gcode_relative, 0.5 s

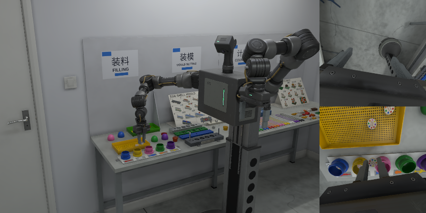R 453 -365 879, 1 -1 -100, -99 -17 -1, 25. L 357 522 1287, 0 0 -100, 0 -100 0, 110. Base. Camera 1178 1307 1660, -44 -85 -28, -89 46 0

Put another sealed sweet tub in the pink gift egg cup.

T1 G91 G1 X-27.9 Y32.0 Z-18.6 A0.0 B0.0 C0.0 S22.9
